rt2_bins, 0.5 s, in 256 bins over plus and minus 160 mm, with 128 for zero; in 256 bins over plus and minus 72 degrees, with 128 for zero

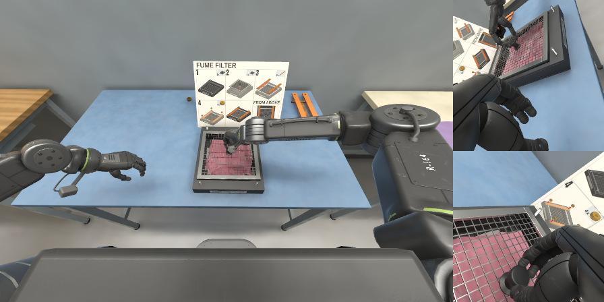R 491 -13 81, -5 8 -100, 86 51 0, 18, tips 13 24 104, 20 56 106, 5 53 104, -8 36 47, -18 35 43. L 342 301 132, 0 0 -100, -49 87 0, 28, tips 13 -19 105, 18 -59 105, 4 -59 105, -10 -59 102, -23 -61 91. Base. Head 0 55. Camera 126 1 583, 57 0 -82, 0 -100 0

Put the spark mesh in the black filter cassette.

0 127 128 122 128 128 128 247 128 128 128 128 128 128 128 128 128 128 128 128 128 128 128 128 128 128 128 128 128 167 128 128 128 128 128 128 128 128 128 128 128 128 128 128 128 128 128 128 128 128
